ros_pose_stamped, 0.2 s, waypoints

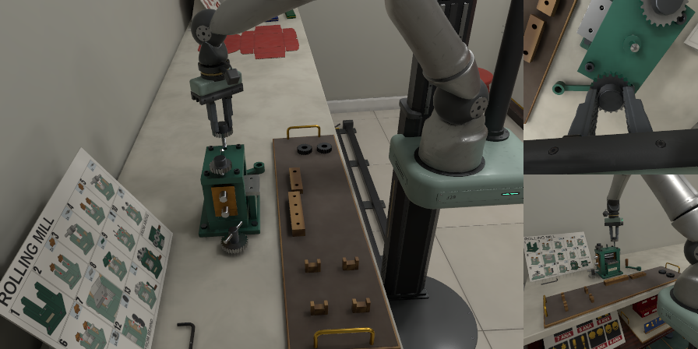R 38 -555 238, 0 0 -100, 58 -82 0, 27. Base. Camera 973 -439 718, -83 -3 -56, 1 100 -7
pose: {position: {x: 0.0384, y: -0.5547, z: 0.2382}, orientation: {x: 0.953, y: 0.302, z: 0.001, w: 0.002}}
gripper: {position: 0.0270}
base: {forward: 0.0000, left: 0.0000, turn_left: 0.000}

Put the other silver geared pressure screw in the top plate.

pose: {position: {x: 0.0392, y: -0.5540, z: 0.2311}, orientation: {x: 0.953, y: 0.303, z: 0.000, w: 0.002}}
gripper: {position: 0.0000}
base: {forward: 0.0001, left: 0.0000, turn_left: 0.000}
